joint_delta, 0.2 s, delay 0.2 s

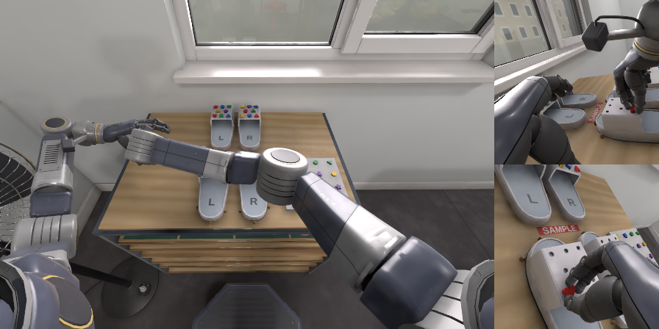R joints -33 74 -72 41 33 -109 117, 492 146 97, 1 -1 -100, 64 -77 1, 9, tips 14 34 125, 24 59 126, 6 57 126, -10 41 62, -21 40 56. L joints 49 58 -38 43 105 -99 -65, 543 298 156, -8 -65 -76, -52 68 -53, 96, tips 15 23 117, 21 -116 118, 4 -117 119, -12 -117 115, -28 -114 95. Torso joints 542. Base. Head 0 52. Camera 109 2 622, 61 0 -79, 0 -100 0

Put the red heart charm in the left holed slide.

R500500500500500500500505t500497500i499503500m500503500r500500500l500500500 L500500500500500500500499t500500500i500499499m500500500r500500500l500500500 B500500500
